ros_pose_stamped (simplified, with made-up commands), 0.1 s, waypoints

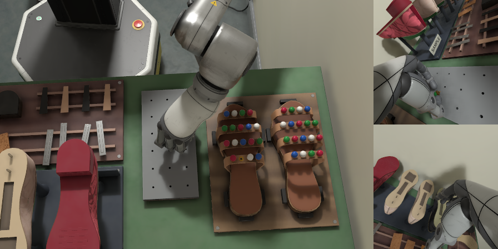R 630 56 301, 0 0 -100, 100 0 0, 104, tips 9 -10 133, 25 112 135, 7 113 135, -11 113 131. L 563 427 13, 4 -3 -100, -77 64 -5, 7, tips 17 -34 122, 18 -68 124, 7 -47 80, -11 -43 72. Base. Camera 862 483 839, -37 -5 -93, -9 100 -2
right_pose: {position: {x: 0.6304, y: 0.0556, z: 0.3013}, orientation: {x: -0.707, y: -0.707, z: 0.001, w: 0.000}}
right_gripper: {position: 0.1037}
right_thumb: {thumb_x: 0.0088, thumb_y: -0.0100, thumb_z: 0.1331}
right_index: {index_x: 0.0249, index_y: 0.1122, index_z: 0.1349}
right_middle: {middle_x: 0.0065, middle_y: 0.1127, middle_z: 0.1354}
right_ring: {ring_x: -0.0114, ring_y: 0.1131, ring_z: 0.1314}
left_pose: {position: {x: 0.5627, y: 0.4274, z: 0.0131}, orientation: {x: -0.424, y: 0.905, z: -0.023, w: 0.013}}
left_gripper: {position: 0.0070}
left_thumb: {thumb_x: 0.0170, thumb_y: -0.0342, thumb_z: 0.1222}
left_index: {index_x: 0.0184, index_y: -0.0677, index_z: 0.1238}
left_middle: {middle_x: 0.0070, middle_y: -0.0473, middle_z: 0.0801}
left_ring: {ring_x: -0.0105, ring_y: -0.0433, ring_z: 0.0717}
base: {forward: 0.0000, left: 0.0000, turn_left: 0.000}

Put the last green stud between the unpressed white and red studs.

right_pose: {position: {x: 0.6299, y: 0.0553, z: 0.3016}, orientation: {x: -0.707, y: -0.707, z: 0.001, w: 0.000}}
left_pose: {position: {x: 0.5632, y: 0.4272, z: 0.0138}, orientation: {x: -0.424, y: 0.905, z: -0.023, w: 0.013}}
left_gripper: {position: 0.0000}
left_thumb: {thumb_x: 0.0182, thumb_y: -0.0406, thumb_z: 0.1223}
left_index: {index_x: 0.0196, index_y: -0.0612, index_z: 0.1239}
left_middle: {middle_x: 0.0070, middle_y: -0.0474, middle_z: 0.0803}
left_ring: {ring_x: -0.0105, ring_y: -0.0430, ring_z: 0.0712}
base: {forward: 0.0001, left: 0.0002, turn_left: 0.000}
